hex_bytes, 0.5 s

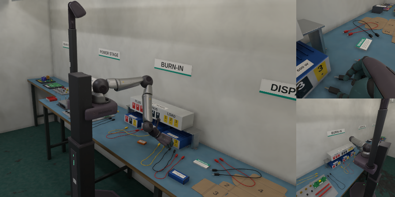R 198 832 1560, 29 82 49, 86 0 -50, 15, tips 14 26 124, 15 68 125, 6 44 74, -10 40 66, -21 39 59. Base. Camera 887, 2 29 96, 100 -5 0

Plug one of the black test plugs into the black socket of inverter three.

7FD7D7A1A82980C7E1FA780981B7FE8077E67FE8028047FF8018038087FA7FC802800800800
